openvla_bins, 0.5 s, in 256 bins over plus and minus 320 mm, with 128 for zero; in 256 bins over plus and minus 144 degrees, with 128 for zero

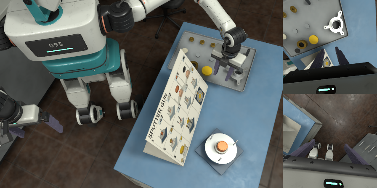R -349 129 845, 12 43 89, -99 13 6, 128. L 372 -88 1129, 10 48 87, 79 50 -36, 47. Base. Camera 1127, -12 -43 -89

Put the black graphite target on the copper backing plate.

128 128 128 128 128 128 255 104 96 160 125 121 116 94 128 128 128
